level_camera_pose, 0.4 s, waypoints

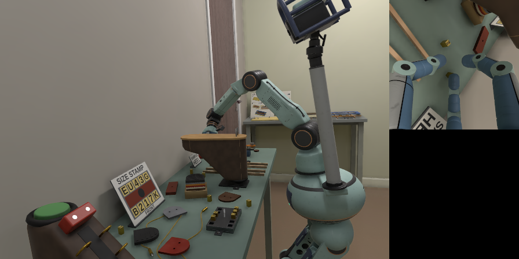R 41 359 1427, -24 64 -73, -92 -40 -4, 27, tips 0 -21 147, 18 11 146, -19 11 146. Base. Camera 485, -1 17 99, 100 8 0
R510590607476564427408460496027t500500500i500500500m500500500 B500500500

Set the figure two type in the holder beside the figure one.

R505608591475563426408462498027i500499500m500501500
